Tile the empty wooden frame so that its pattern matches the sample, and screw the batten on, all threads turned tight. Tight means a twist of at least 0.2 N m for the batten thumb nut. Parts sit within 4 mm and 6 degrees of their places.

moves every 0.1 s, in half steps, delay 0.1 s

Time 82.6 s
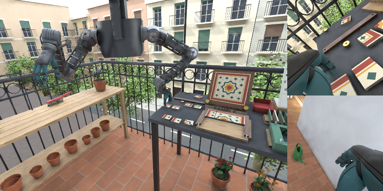C522 R387542423500600500492500400096t515488623i521606624m504606625r487607622e359553508 L545631520500600500444501417062t515492625i524415625m506415625r490460566e590539544

L500508500t500496500i500505500m500505500
L502504501t500496500i500505500m500505500r500500501
Lt500499500i500501500m500501500
Lt501486499i500506500m500506499r500500498
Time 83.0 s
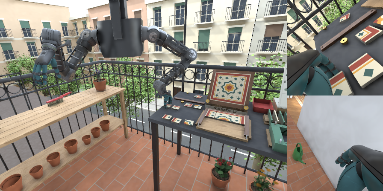C522 R387542423500600500492500400096t515488623i521606624m504606625r487607622e359553508 L545632520500600500443500417054t515489625i524421626m506420625r490460566e589539544

Lt502473495i499512498m500512497r500500497
Lt503465492i499516497m500515496r500500497
Lt502469493m500514496r500500497e496506507
Lt502471493i499516497m500515496r500500497e492510519
L499504502502500501500t502474495i499513498m500513497r500500497e490514527
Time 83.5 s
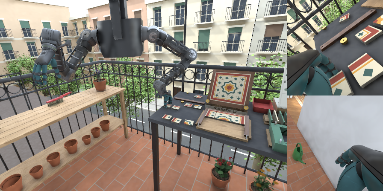C522 R387542423500600500492500400096t515488623i521606624m504606625r487607622e359553508 L545632519500600500444500417049t515486624i524422625m506422625r490460562e589540546

L499498502t502478496i499512498m499511497r500500497e494508520
L499490502t501481497i499510499m499510498r500499497e503496504
L501474498500498500500t501483498i499509499m499508499r500499497e513482493
L506456494500494500500t501485498i499508499
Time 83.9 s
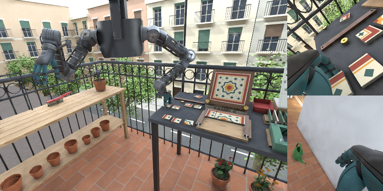C522 R387542423500600500492500400096t515488623i521606624m504606625r487607622e359553508 L545631520500600500444500417050t515487624i524422625m506422625r490459558e589540547

L517450486500478500500t501486498r500499498
L527454476500460500500m500507498
L539464462500440500500t501485498r500499499
L549476451500424500500t501484498m500508498e519458499
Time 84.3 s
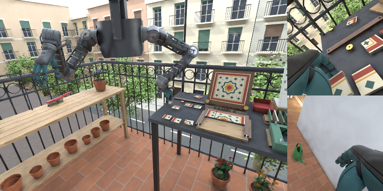C522 R387542423500600500492500400096t515488623i521606624m504606625r487607622e359553508 L549622516500600500462500408050t515487624i524422625m506422625r490458556e594530545

L556488446500414500500t501482498i499509499
L557496444500410500500
L558500443500410500500e502494517
L558500443500412500500e494510524
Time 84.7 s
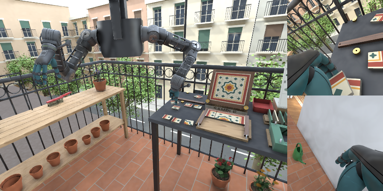C522 R387542423500600500492500400096t515488623i521606624m504606625r487607622e359553508 L560619505500600500522500403050t515487624i524422625m506422625r490457556e596526547

L557500444500412500500
L556500446500412500500
L557500444500410500500
L557500444498410499500
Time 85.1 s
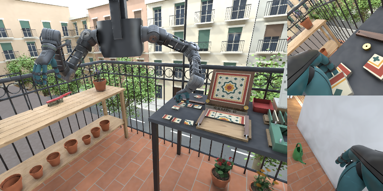C522 R387542423500600500492500400096t515488623i521606624m504606625r487607622e359553508 L572619493500600500576501435050t515487624i523422625m506422625r490457556e594530552

L555500444498412499500
L557500444498412499500
L557500444498412499500
L557500444501410498500e485520515
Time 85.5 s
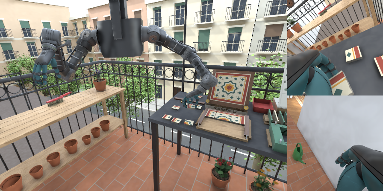C522 R387542423500600500492500400096t515488623i521606624m504606625r487607622e359553508 L584619482499600500600501494050t515487624i523422625m506422625r490457556e590537556

L555500444501410498500e486518513
L556500442498412499500e486518513
L557500444498412499500e486516513
L557500444499410497500
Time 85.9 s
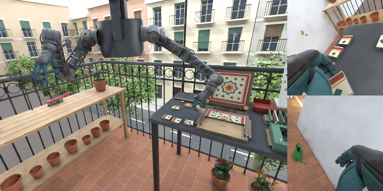C522 R387542423500600500492500400096t515488623i521606624m504606625r487607622e359553508 L597619469499600500579501562050t515487624i523422625m506422625r490457556e587540557

L555498444499410497500
L556498442499412497500
L556498442499412497500
L557498440499410497500e496510486
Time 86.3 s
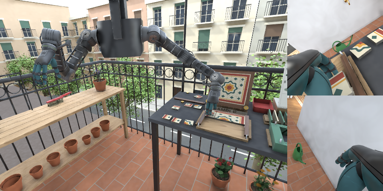C522 R387542423500600500492500400096t515488623i521606624m504606625r487607622e359553508 L608619459499600501533500594050t515487624i523422625m506422625r490457556e586542557

L555496441499412497500e486528476
L555496441499414497500e476540464
L555496441500414496500
L556496439500412496500
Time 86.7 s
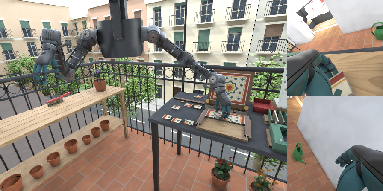C522 R387542423500600500492500400096t515488623i521606624m504606625r487607622e359553508 L620619448498600500471499596050t515487624i523422625m506422625r490457556e582549550

L554496443500416496500
L545498449500424496500
L535500460500442496500
L524504472500460496500
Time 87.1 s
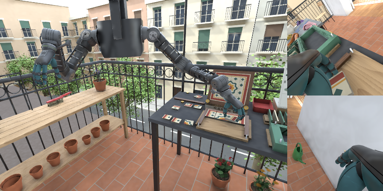C522 R387542423500600500492500400096t515488623i521606624m504606625r487607622e359553508 L630619437498600500424499565050t515487624i523422625m506422625r490457556e575556534

L515504485500478496500
L506502494
L501500498501498498500
hold
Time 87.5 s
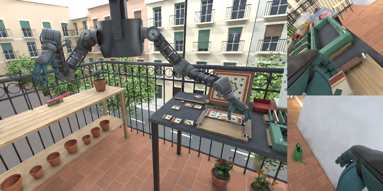C522 R387542423500600500492500400096t515488623i521606624m504606625r487607622e359553508 L632620434500600500416500554050t515487624i523422625m506422625r490457556e573557529

hold
L496520498503502499500
L494540499504504497500
L496542500503502499500
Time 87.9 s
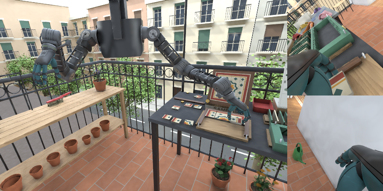C522 R387542423500600500492500400096t515488623i521606624m504606625r487607622e359553508 L632623434500600501416499554050t515487624i523422625m506422625r490457556e572557527

L500528504
L505514507
L507508508
L504504505
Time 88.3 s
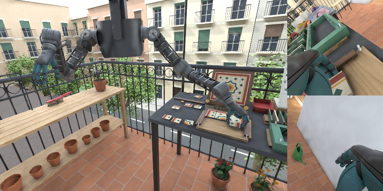C522 R387542423500600500492500400096t515488623i521606624m504606625r487607622e359553508 L632628435500600502416499555050t515487624i524422625m506422625r490457556e571558527

L503504504t500487498i500507499m500506499
L501502503499500497500t500495500i500502500m500502500
L499498502496500491500t500501500i500499500m500499500
L495492502485500478500t500503500i499497500m500497500
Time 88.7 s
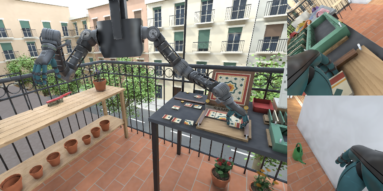C522 R387542423500600500492500400096t515488623i521606624m504606625r487607622e359553508 L632629435502600501416501555052t516488624i524421626m506421625r490457556e571558528

L494488499476500469500t500504500i499495500m500495500
L505490491483500477500t499504500i500494500m500494500r500502504
L523496483t499502500m500496500r500501505
L533498481i500498500r500501505
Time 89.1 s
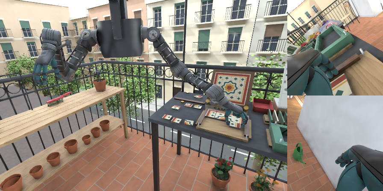C522 R387542423500600500492500400096t515488623i521606624m504606625r487607622e359553508 L633627434517598490418520554062t515493624i524415626m506415625r490459558e568561531

L527498487498500499500t500499500r500501506
L512500495r500501505
L504500497t500498500
hold
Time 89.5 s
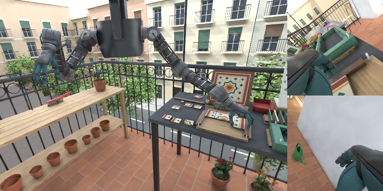C522 R387542423500600500492500400096t515488623i521606624m504606625r487607622e359553508 L637627431518598489418521554065t515494624i523414626m506415625r490460565e569560528

Lt500497500
Lt500496500
L496494503t500495500
L490488506500498500500
L480474507502490501500t500495500
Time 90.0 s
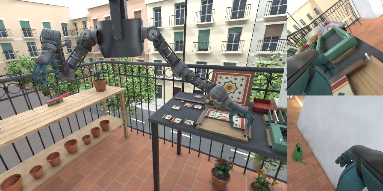C522 R387542423500600500492500400096t515488623i521606624m504606625r487607622e359553508 L636625432518598489418521553061t515491624i523414626m506415625r490460566e569561530

L466464509503478504500t500498500
L436472518504454509500t500501500
L408488528504432514500t500502500e433538480
L385498531502416517500e416538462
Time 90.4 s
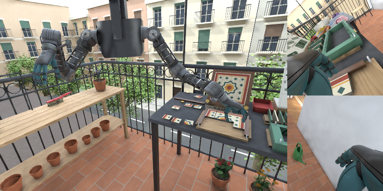C522 R387542423500600500492500400096t515488623i521606624m504606625r487607622e359553508 L624620436514599496405515527061t515490624i523414626m506415625r490460566e560566530

L376500536501408519500e409532449
L371500537499404520500e407524445
L370502539497404519500
L370502539498404512500
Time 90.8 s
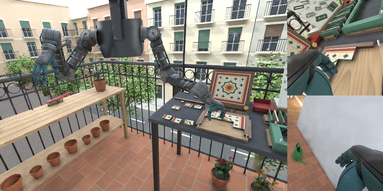C522 R387542423500600500492500400096t515488623i521606624m504606625r487607622e359553508 L598620444502600499407501463062t515491624i523414626m506415625r490460566e541572521

L371502537500406504500
L383506532502414501500
L401514528504428502500
L430524521504448502500
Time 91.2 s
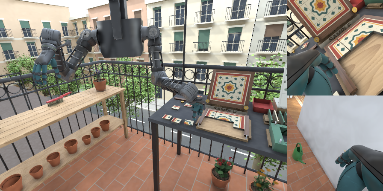C522 R387542423500600500492500400096t515488623i521606624m504606625r487607622e359553508 L573622451500600499449499414062t515491624i523414626m506415625r490460566e524572513

L454528514502466501500
L476520507502484501500
L492508502502494501500
L500502500
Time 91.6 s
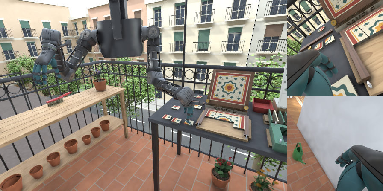C522 R387542423500600500492500400096t515488623i521606624m504606625r487607622e359553508 L568625452500600500458500409062t515491624i523414626m506415625r490460566e519571511

hold
L500504500
L501526503
L503544504t500499500
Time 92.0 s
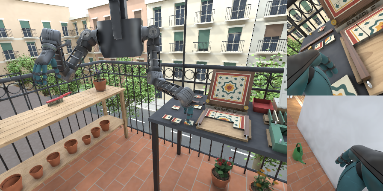C522 R387542423500600500492500400096t515488623i521606624m504606625r487607622e359553508 L569627452500600500458500409062t515491624i523414626m506415625r490460566e520571511

L502542505t500495500i500502500m500502500
L501524503498500499500i500504500m500505500
L500510500t500499500i500505500m500505500
Lt500502500i500505500m500505500
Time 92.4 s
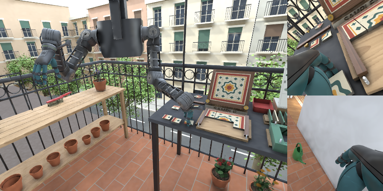C522 R387542423500600500492500400096t515488623i521606624m504606625r487607622e359553508 L569632453500600500458500409056t515488624i523418626m506417625r490460566e520571511

L498504499500500500500i500505500m500505500
Lt500501500i500505500m500505500
Lt501494500i500502500m500502500
Lt501481498i500508499m500507499r500500498
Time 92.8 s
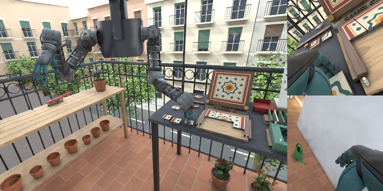C522 R387542423500600500492500400096t515488623i521606624m504606625r487607622e359553508 L569632453501600500459500409053t515488624i523421626m506421625r490460565e520571511

Lt503468494i499514498m500513497r500500497
Lt503468493i499516497m500515496r500500497
L499496502i499517497m499516496r500500497
L499486502t502473494i499516497m499515496r500500497
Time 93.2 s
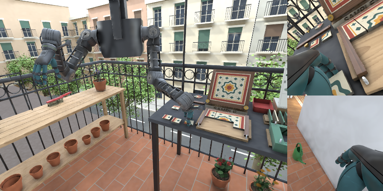C522 R387542423500600500492500400096t515488623i521606624m504606625r487607622e359553508 L569632453500600500458500409049t515486624i524421625m507421625r490460562e520571511

L503466499500504500500t502476495i499513498m499513497r500500497
L511452497500510500500t501479497i499511499m500510498r500499497e512504511
L529450493500526500500t501482497i499510499m500509498r500499497
L547458489500544500500t501483498i499509499m500508498
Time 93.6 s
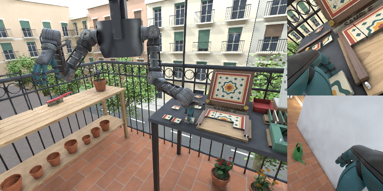C522 R387542423500600500492500400096t515488623i521606624m504606625r487607622e359553508 L571624452500600500451500413050t515486624i524422626m506421625r490459558e522572513

L567470486500564500500t501485498r500499498
L579482484502578501500t501486498i499508499m500507499
L585492482502584501500r500499499
L586496480500584500500t501484498r500499500
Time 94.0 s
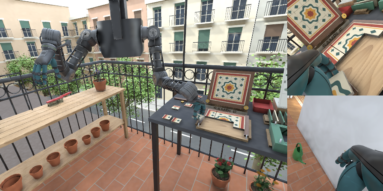C522 R387542423500600500492500400096t515488623i521606624m504606625r487607622e359553508 L587620449500600501414500448050t515487624i524422626m507421625r490458556e534574522

L586498480498584499500t501483498i499509499m499508498e578496562
L587498481498586499500
L587498481500586500500
L586498480499584502500m500508498
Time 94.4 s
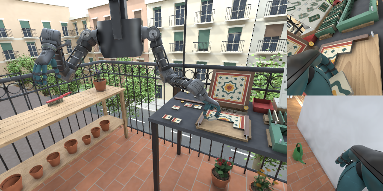C522 R387542423500600500492500400096t515488623i521606624m504606625r487607622e359553508 L604620445500600501400500506050t515487624i523422626m506422625r490457556e550571533

L576500482497574501500t501482498
L567502486497562501500
L547506489497546501500
L532508492497530501500
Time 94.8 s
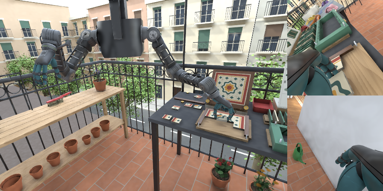C522 R387542423500600500492500400096t515488623i521606624m504606625r487607622e359553508 L618620442500600501413500550050t515487625i523422626m506422625r490457556e563566539

L515506497
hold
hold
L502518501498502499500
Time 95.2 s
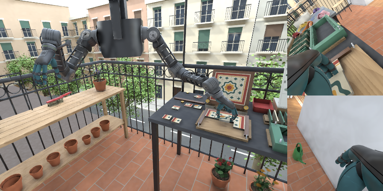C522 R387542423500600500492500400096t515488623i521606624m504606625r487607622e359553508 L620621442500600500416500555050t515487625i523422626m506422625r490457556e564565539

L502536501499504497500
L503538504e501498498
L503524504
L508512507
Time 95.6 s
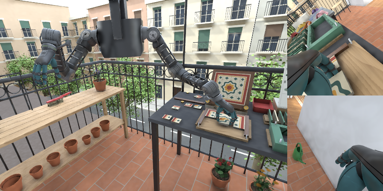C522 R387542423500600500492500400096t515488623i521606624m504606625r487607622e359553508 L620627442501600500417501556050t515487625i523422626m506422625r490457556e564564539

L507510508
L503506506
L503506504t500487498i499507499m500506499
L501502503499500497500t500496500i500502500m500502500
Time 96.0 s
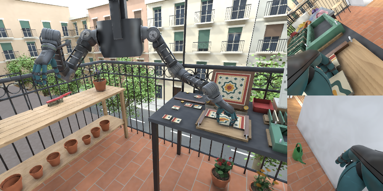C522 R387542423500600500492500400096t515488623i521606624m504606625r487607622e359553508 L621629443501600499417501556050t516487625i524422626m507422625r490457556e564564540

L499498502497500494500t500501500i500499500m500499500
L495494502488498480500t500503500i500497500m500497500
L492488498479496471500t500505500i500495500m500495500
L503492490483498477500t499505500i500494500m500494500r500502504
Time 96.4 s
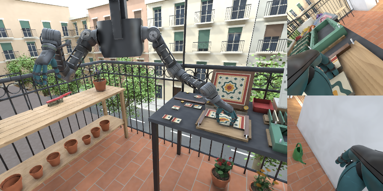C522 R387542423500600500492500400096t515488623i521606624m504606625r487607622e359553508 L621627443513599492418515555057t516490625i524418626m507418625r490457556e560567543

L522496485t499502500i500496500m500496500r500503506
L532500483r500502507
L528500486r500500505
Lt500498500r500500504
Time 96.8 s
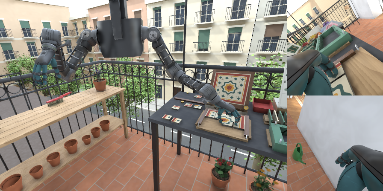C522 R387542423500600500492500400096t515488623i521606624m504606625r487607622e359553508 L625627439517598489418520554064t515493624i524414626m507415625r490460564e561567540

L504500497t500498500
Lt500497500
Lt500496500
hold
L496496503t500495500
L490488506
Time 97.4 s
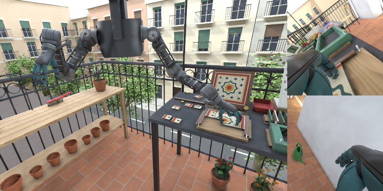C522 R387542423500600500492500400096t515488623i521606624m504606625r487607622e359553508 L625627439517598489418520554063t515493624i524414626m507415625r490460566e561567540

L480474507500496500500
L468462508503488504500t500499500
L440470515504476509500t500502500
L412486525507464513500e442528503
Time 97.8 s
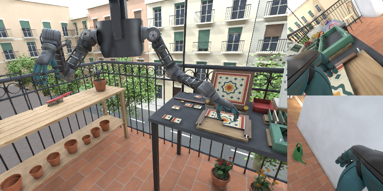C522 R387542423500600500492500400096t515488623i521606624m504606625r487607622e359553508 L619620442515598491414518547061t515490624i524414626m507414625r490460566e556569543

L390498540507452517500e423532499
L386500552506444519500e419528499
L394500566504436518500e446516512
L406500581504430518500e473508524
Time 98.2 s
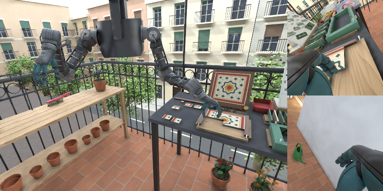C522 R387542423500600500492500400096t515488623i521606624m504606625r487607622e359553508 L596620452505600498401505512062t515491624i524414626m507414625r490460566e542574544

L431502603502422513500e494500540
L453502618502420505500e495498547
L487502625502422501500e482498547
L516500627502426501500e467502539
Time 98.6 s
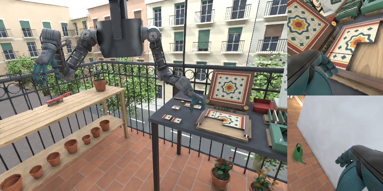C522 R387542423500600500492500400096t515488623i521606624m504606625r487607622e359553508 L586620475500600499409500458062t515491624i524414626m507414625r490460566e539574553

L540500624502432501500e469500533
L555502618502440501500e480498528
L559508602502450501500e492496519
L556514582503462499500
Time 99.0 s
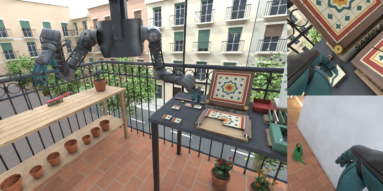C522 R387542423500600500492500400096t515488623i521606624m504606625r487607622e359553508 L595621499500600499435499424062t515491624i524414626m507414625r490460566e535574560

L542522557503474499500
L527526535500484500500
L512520516
hold
